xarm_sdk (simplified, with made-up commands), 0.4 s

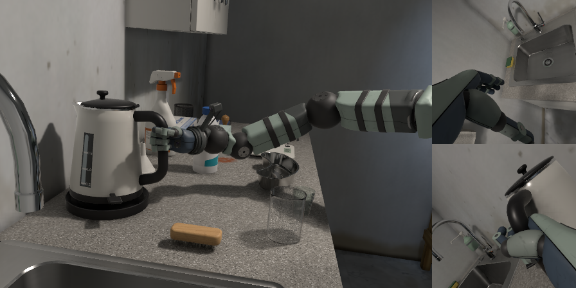R 550 -569 171, 64 76 8, 76 -65 7, 0, tips 29 54 85, 17 34 55, 5 32 55, -8 30 50. L 400 -79 431, 0 0 -100, -100 0 0, 81, tips 13 10 103, 18 -89 104, 3 -89 105, -11 -90 102. Camera 908 120 378, -57 -78 -26, -82 57 7
right.set_servo_cartesian([550.4, -569.1, 171.2, 37.5, -83.9, -167.8])
right.set_gripper_position(0)
right.move_thumb(29.3, 54.3, 85.5)
right.move_index(17.1, 34.2, 54.9)
right.move_middle(4.7, 32.4, 54.6)
right.move_ring(-7.9, 29.6, 49.7)
left.set_servo_cartesian([400.5, -79.4, 431.2, 179.9, 0.2, -90.0])
left.set_gripper_position(850)
left.move_thumb(12.6, 10.3, 103.3)
left.move_index(17.8, -89.0, 104.3)
left.move_middle(3.4, -89.5, 105.3)
left.move_ring(-10.6, -90.1, 102.1)

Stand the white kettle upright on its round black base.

right.set_servo_cartesian([551.9, -563.1, 159.5, 47.1, -86.3, -177.0])
right.move_thumb(29.1, 54.7, 85.2)
right.move_index(17.2, 38.6, 43.5)
right.move_middle(4.9, 40.7, 50.2)
right.move_ring(-10.0, 40.0, 48.5)
left.set_servo_cartesian([399.1, -77.8, 431.6, 179.9, 0.2, -90.0])
